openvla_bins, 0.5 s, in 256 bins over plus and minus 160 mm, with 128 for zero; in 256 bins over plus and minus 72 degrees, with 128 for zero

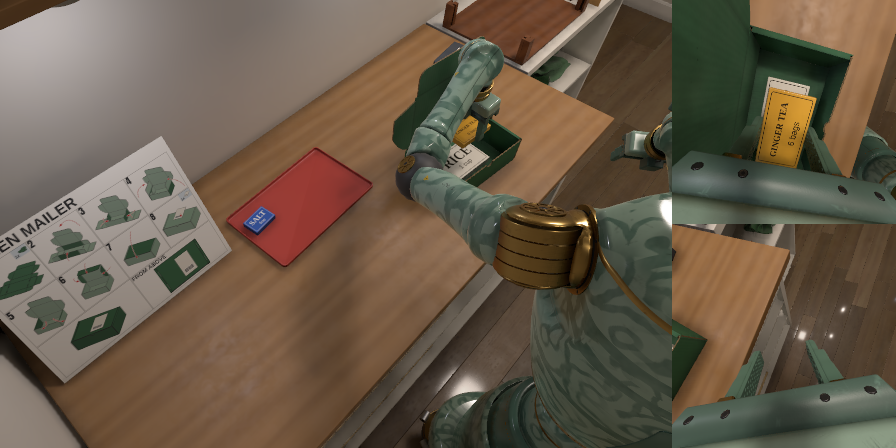R 663 -148 1150, 9 9 99, 98 16 -11, 60. L 316 -228 1222, 10 50 86, 66 61 -43, 56. Base. Camera 989, 0 -59 -81

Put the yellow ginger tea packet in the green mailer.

128 128 128 128 128 128 138 128 146 152 128 128 128 108 128 128 128
